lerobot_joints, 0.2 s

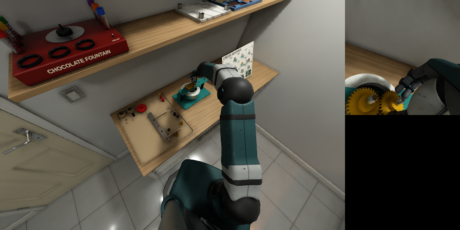R joints -28 52 69 23 0, 699 350 155, 0 0 -100, 89 46 0, 33, tips 15 23 124, 24 71 125, 6 71 125. Torso joints 704. Base. Head 26 58. Camera 2 203 782, 48 23 -85, 43 -90 0
{"j1.pos": -27.5, "j2.pos": 51.6, "j3.pos": 68.5, "j4.pos": 22.9, "j5.pos": 0.2, "grip.pos": 34, "thumb_x.pos": 14.8, "thumb_y.pos": 23.1, "thumb_z.pos": 124.4, "index_x.pos": 23.6, "index_y.pos": 70.6, "index_z.pos": 125.0, "middle_x.pos": 6.3, "middle_y.pos": 70.6, "middle_z.pos": 125.3, "t1.pos": 704.4, "forward.pos": 0.0, "left.pos": 0.0, "turn_left.pos": 0.0, "pan.pos": 25.5, "tilt.pos": 58.0}

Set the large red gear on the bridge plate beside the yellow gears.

{"j1.pos": -27.7, "j2.pos": 48.7, "j3.pos": 68.0, "j4.pos": 26.3, "j5.pos": 0.4, "grip.pos": 40, "thumb_x.pos": 14.8, "thumb_y.pos": 20.1, "thumb_z.pos": 124.4, "index_x.pos": 23.6, "index_y.pos": 73.3, "index_z.pos": 125.0, "middle_x.pos": 6.3, "middle_y.pos": 73.6, "middle_z.pos": 125.3, "t1.pos": 704.5, "forward.pos": 0.0, "left.pos": 0.0, "turn_left.pos": 0.0, "pan.pos": 25.4, "tilt.pos": 57.9}
